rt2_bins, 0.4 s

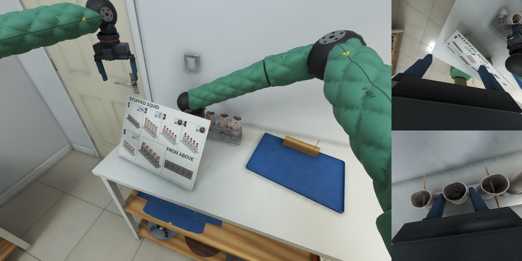R 939 -7 111, 64 -23 -73, -34 -94 0, 56. L 806 300 374, 0 0 -100, 0 -100 0, 110. Base. Camera 152 4 641, 77 0 -63, 0 -100 0

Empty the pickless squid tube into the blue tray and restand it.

0 128 128 128 128 128 128 157 128 128 128 128 128 128 0 128 128 128
